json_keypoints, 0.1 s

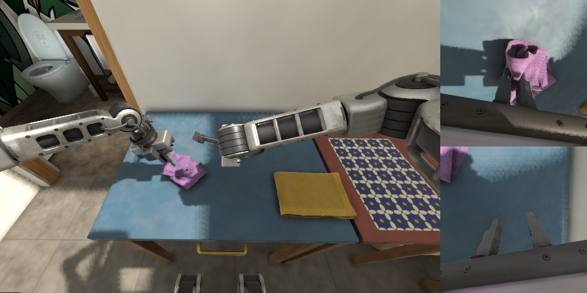R 465 -29 197, 57 -1 -82, 82 -1 57, 41. L 437 167 160, 1 -32 -95, 2 -95 32, 9. Base. Head 0 50. Camera 117 0 624, 64 0 -77, 0 -100 0
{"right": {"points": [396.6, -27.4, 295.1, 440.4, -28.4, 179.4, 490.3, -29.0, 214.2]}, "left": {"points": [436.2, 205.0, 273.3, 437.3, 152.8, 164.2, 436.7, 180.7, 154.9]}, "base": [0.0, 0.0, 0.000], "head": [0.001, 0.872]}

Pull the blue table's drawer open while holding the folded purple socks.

{"right": {"points": [396.5, -27.6, 295.4, 440.3, -28.5, 179.6, 490.2, -29.1, 214.5]}, "left": {"points": [449.9, 195.5, 315.0, 450.1, 149.9, 203.3, 450.0, 174.7, 196.1]}, "base": [-0.2, 0.1, 0.000], "head": [0.000, 0.871]}
